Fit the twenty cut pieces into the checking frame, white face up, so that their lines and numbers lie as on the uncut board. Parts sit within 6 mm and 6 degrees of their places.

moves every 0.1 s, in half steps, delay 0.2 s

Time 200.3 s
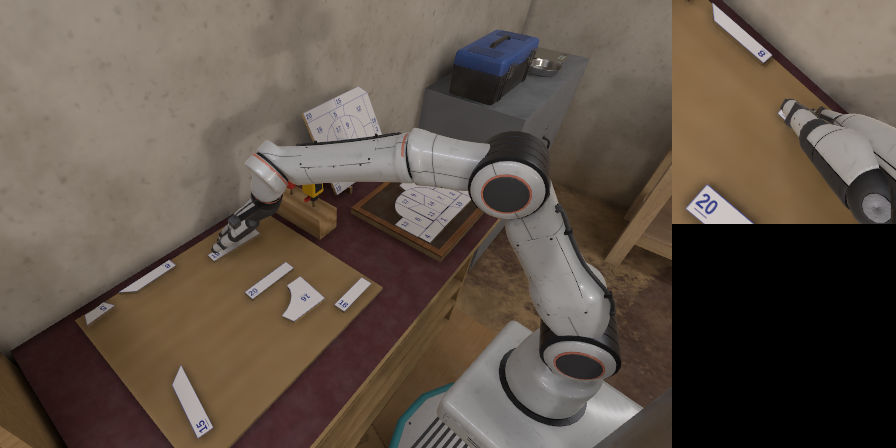C542 R458674409524596485423528557042t579648605i538704637m506718644r475706638l444674621e564580364

R433488457495484520500
R433502461494482524500
R434512463494482526500
R434516463492482527500
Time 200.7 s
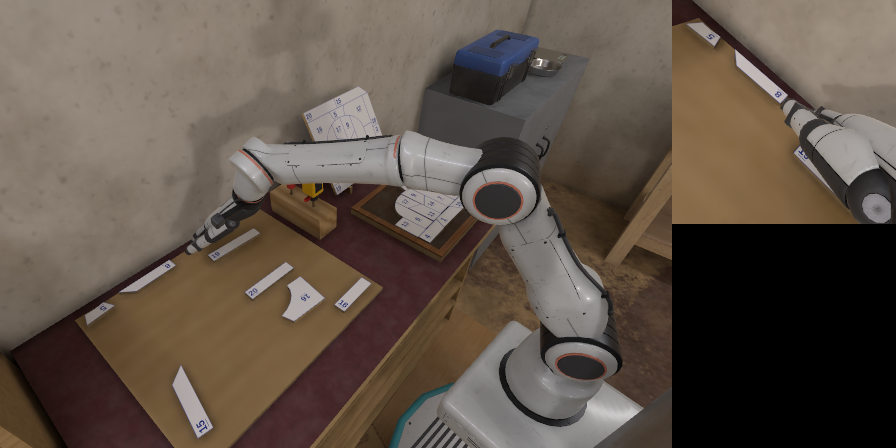C542 R445670401516597484416522550042t579648605i538704637m506718644r475706638l444674621e561582363

R430524463492482525500
R426528465494486524500
R432528465495490520500
R444526470497494514500
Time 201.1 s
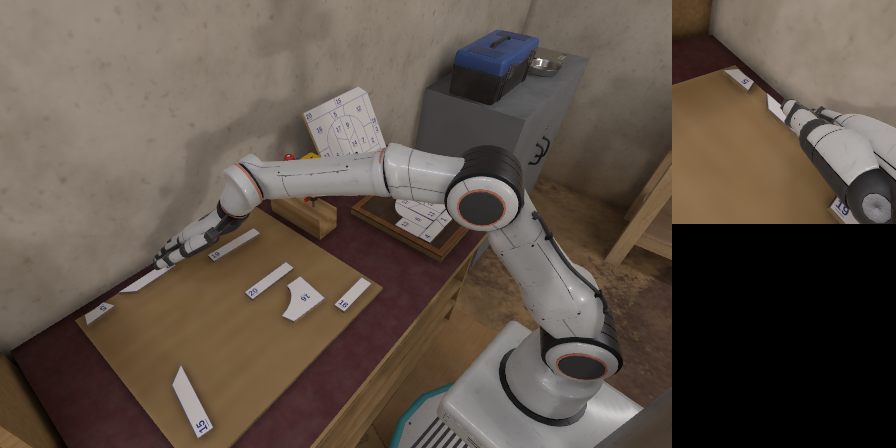C542 R429675393502598481407509536041t579648605i538704637m506718644r475706638l444674621e557586364

R461526479
R475524488
R488514495
hold
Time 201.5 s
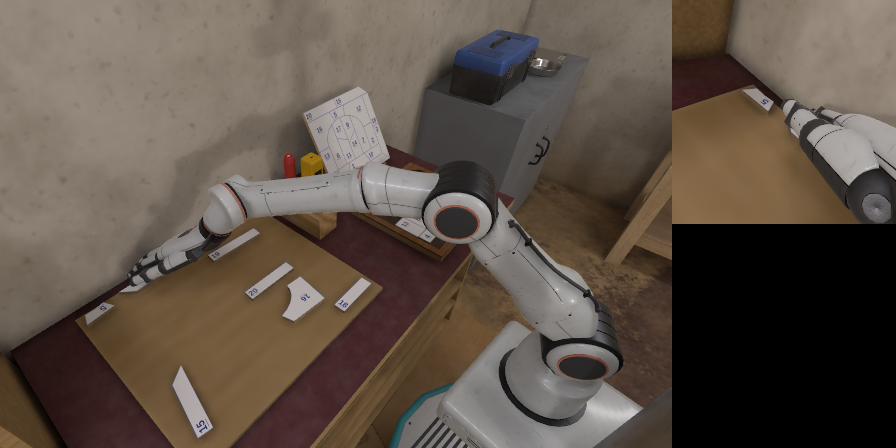C542 R417681387496598479405503532041t579648605i538704637m506718644r475706638l444674621e549593364

hold
hold
R502504500500500502500
R502510500
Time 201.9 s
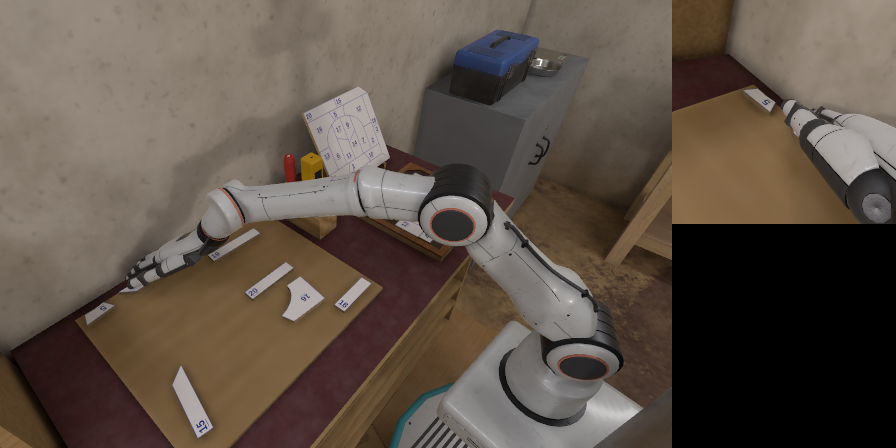C542 R416682386495598479405502532041t579648605i538704637m506718644r475706638l444674621e548594364

R502512502500500502500
R502508500
R508504495
R515502491
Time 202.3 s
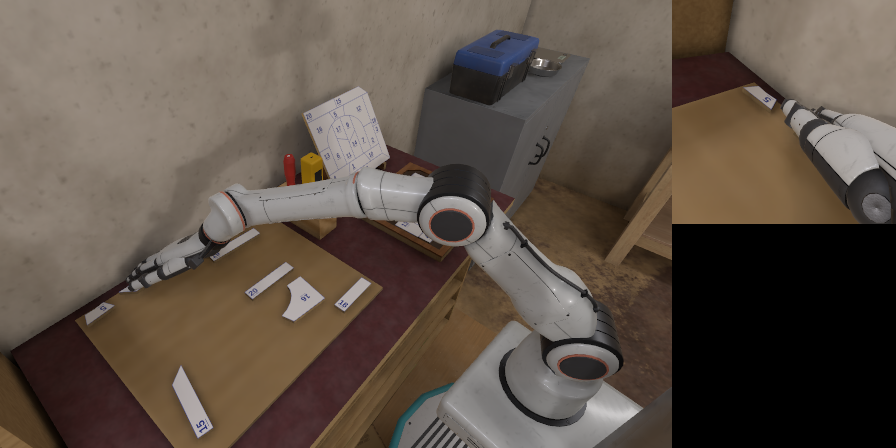C542 R416684387494598479405501532041t579648605i538704637m506718644r475706638l444674621e548594364

R521498487
R525496484
R530498480
R532498478
